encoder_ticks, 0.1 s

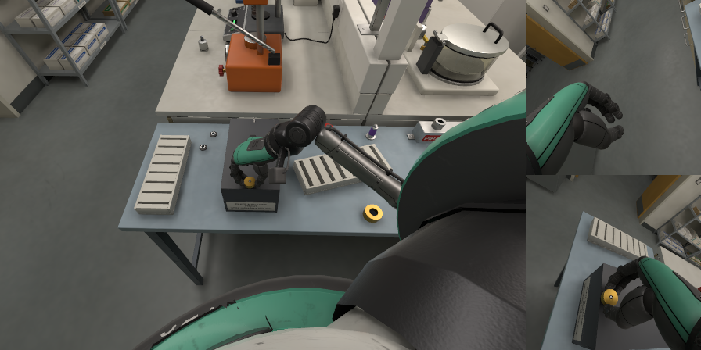R joints -6 34 -9 124 44 -71 -15, 372 -169 137, -1 1 -100, 75 66 0, 19, tips 13 30 124, 24 64 125, 6 64 125, -10 41 57, -22 41 51. L joints -10 36 37 127 49 -92 -3, 362 430 277, 1 1 -100, -100 0 -1, 9, tips 14 -35 124, 23 -59 126, 6 -59 125, -10 -41 66, -21 -40 59. Torso joints 441. Base. Head -29 54. Camera 64 -34 630, 51 -28 -81, -48 -88 0
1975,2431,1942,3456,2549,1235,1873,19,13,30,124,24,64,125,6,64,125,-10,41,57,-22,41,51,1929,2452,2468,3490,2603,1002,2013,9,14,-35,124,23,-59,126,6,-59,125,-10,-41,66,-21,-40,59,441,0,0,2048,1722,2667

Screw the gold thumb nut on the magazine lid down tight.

1956,2408,1944,3478,2473,1232,1953,4,20,59,112,22,50,120,6,47,117,-10,43,56,-21,41,52,1929,2453,2467,3490,2603,1002,2013,8,14,-35,124,23,-59,126,7,-59,125,-10,-41,66,-21,-40,59,441,0,0,2048,1722,2667
